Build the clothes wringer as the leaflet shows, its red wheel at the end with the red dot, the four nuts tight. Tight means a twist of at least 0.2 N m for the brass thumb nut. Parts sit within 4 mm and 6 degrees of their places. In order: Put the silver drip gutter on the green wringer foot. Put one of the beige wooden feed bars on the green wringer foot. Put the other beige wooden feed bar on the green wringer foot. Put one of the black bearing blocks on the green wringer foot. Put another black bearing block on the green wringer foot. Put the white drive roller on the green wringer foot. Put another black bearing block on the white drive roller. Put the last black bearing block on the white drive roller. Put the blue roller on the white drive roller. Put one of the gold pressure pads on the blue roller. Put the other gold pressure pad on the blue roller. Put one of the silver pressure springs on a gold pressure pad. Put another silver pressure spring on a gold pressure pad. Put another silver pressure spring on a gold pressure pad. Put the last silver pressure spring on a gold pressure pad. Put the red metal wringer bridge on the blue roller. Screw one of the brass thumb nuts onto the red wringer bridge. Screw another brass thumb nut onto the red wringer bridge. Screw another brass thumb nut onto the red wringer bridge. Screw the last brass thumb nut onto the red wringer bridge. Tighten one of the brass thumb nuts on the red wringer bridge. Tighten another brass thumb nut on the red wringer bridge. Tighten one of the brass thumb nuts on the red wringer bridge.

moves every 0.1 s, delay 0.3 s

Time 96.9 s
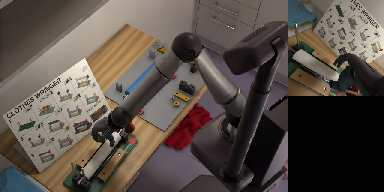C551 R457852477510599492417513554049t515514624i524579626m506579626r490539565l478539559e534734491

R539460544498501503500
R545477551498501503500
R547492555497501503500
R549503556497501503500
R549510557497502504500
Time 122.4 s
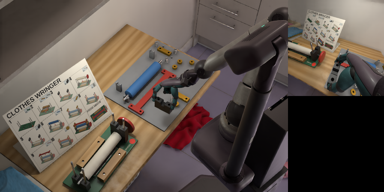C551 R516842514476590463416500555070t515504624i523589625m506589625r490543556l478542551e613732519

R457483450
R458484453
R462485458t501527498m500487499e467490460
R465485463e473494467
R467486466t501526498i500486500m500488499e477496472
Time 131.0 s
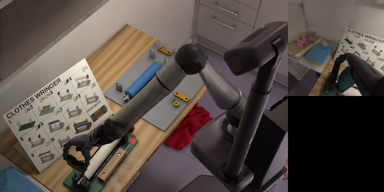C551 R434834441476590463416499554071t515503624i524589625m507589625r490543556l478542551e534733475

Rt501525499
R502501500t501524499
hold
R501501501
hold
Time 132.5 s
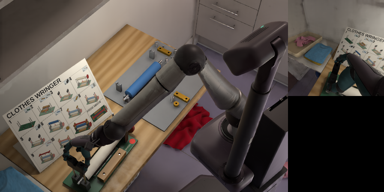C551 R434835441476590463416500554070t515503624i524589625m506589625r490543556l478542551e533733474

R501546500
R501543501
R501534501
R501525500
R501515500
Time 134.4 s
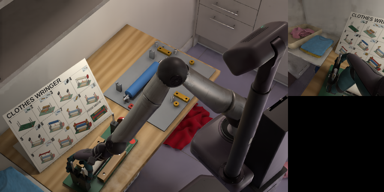C551 R433859441476590463416500554080t515498624i524593625m507593625r490543556l478542551e520745472

R502481500l500499503
R502464500r500499505
R501448500r500500502l501500502
R503439504r500500502l501500502
R506434510501500499500
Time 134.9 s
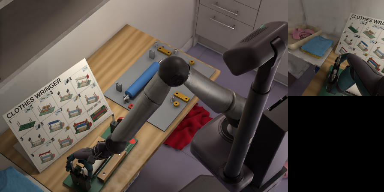C551 R433856441476590463416499554080t515499624i524594625m506594625r490540563l478539556e521744472

R508445514l500500502
R507464510
Rl500500502
hold
hold
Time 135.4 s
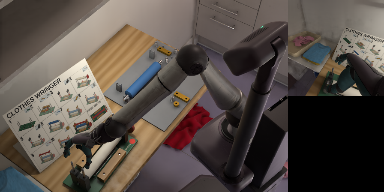C551 R435833444476590464416499555080t515499624i524594625m506594625r490540566l479539558e534732473

hold
R509488519501500498500t500508500i500494500m500494500
R518480537502500497500t500513500i500488500m500488500
R525478554503500496500t500505501i500498500m500498500
R529485560504500496500t501519499i500492500m500492499r500500498l501500498
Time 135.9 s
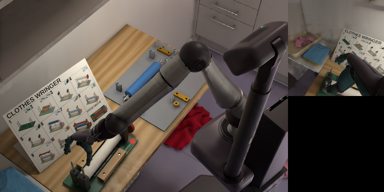C551 R435831445477590464416500554079t515499624i524594625m506594625r490540566l478539560e537730475

R530494562504500495500t500504500i500497500m500497500r501500500l501500500
R530500563504500495500t501519497i499488499m500489498r500501498l500501498
R531504564504500495500t499495500i500499500m500499501r500500501l500500501
R531506564504500495500e523496525
R531507564504500495500m500503501e522497524
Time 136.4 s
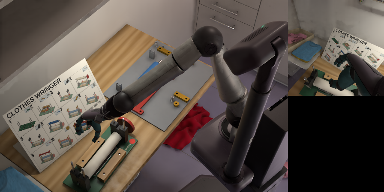C551 R445825466482593468416502555050t516517624i524582625m506582625r490540565l479539559e547725487

R531508563504500495500
R530508564504500495500
R531508564504501495500
R531508564504501495500
R531508563504501495500
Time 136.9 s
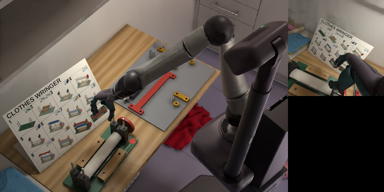C551 R457828492488596474416505555054t515513624i524581626m506581625r490540566l479539560e557723497

R530508563505500494500e520507528
R530508564504500494500e520508527
R530508564504500494500e520509527
R531507564504500495500
R531508564504501495500
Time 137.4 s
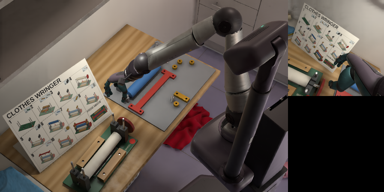C551 R469832518495598480417508556054t515512624i524581626m506581625r490540566l479539560e566725509

R531508564504501495500
R530510564504501495500
R530512563504500495500e522521533
R530517562504500496500e519523533
R528522559504500496500e515525531
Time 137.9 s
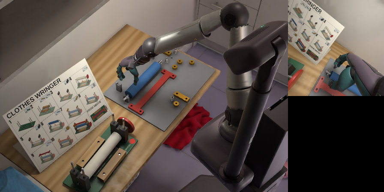C551 R481835545503599485419511557054t515512624i524581626m506581625r490540566l479539560e574730521

R526530553504500496500
R522536545504500496500
R516539533
R511538522502501498500
R507533512
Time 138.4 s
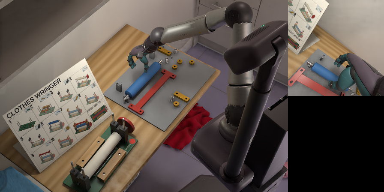C551 R492844569509599490419513557054t515512624i524581626m506582625r490540566l479539560e581739533

R504526506
R502517502
R501509500
hold
hold
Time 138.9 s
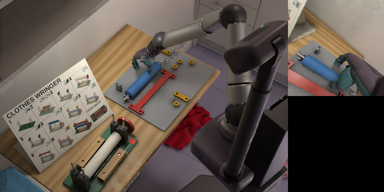C551 R496858577511599491420514558054t515512624i524581626m506582625r490540566l479539560e579747541

hold
hold
hold
R500500499
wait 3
R500508498e491501500
R499518498
R499527498
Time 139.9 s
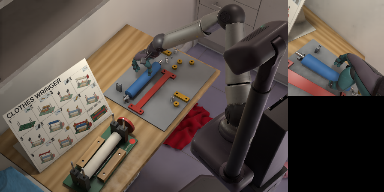C551 R496859577511599492420514558054t515512624i524581626m506582625r490540566l479539560e577748541

R500530499
R501527499
R501523499
R501514499
hold
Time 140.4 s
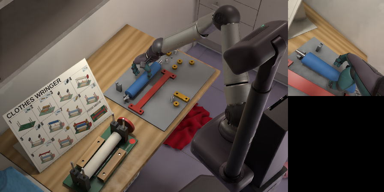C551 R496867576511599492420514558054t515512624i524581626m506582625r490540566l479539560e572750542

hold
R501500500
hold
hold
hold
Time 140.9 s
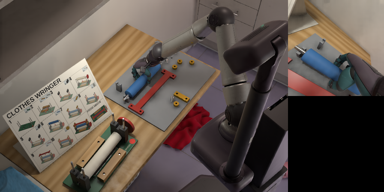C551 R496873576511599492420514558054t515512624i524581626m506582625r490540566l479539560e569752543

Rt500507500i500494500m500494500
Rt500505500i500498500m500498500
Rt501519497i499492499m500492498r500501498l500500498
Rt500504500i500495500m500495500r500501500l500501500
Rt500498500i500495500r500500501l500500501
Rt501512498i500495499m500495499r500499500l501500500
Rt503530492i499488497m499489496r500500497l500500497
Rt505544483i498481495m499482493l501500497
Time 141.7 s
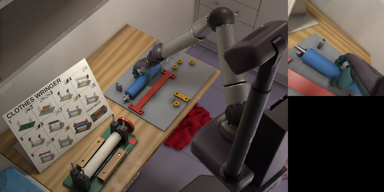C551 R496873576511599492420514558041t515519624i523576625m506576625r490541565l479539559e569752543

R500497499r500500497l501500497
R500486499t504543483i498478494m499480493r500500497l501501498
R499471497l500500498
R495455489r500500497l500500498e515477486
R491445477500499500500t505540484i498479494m500481493l500500498e513470478
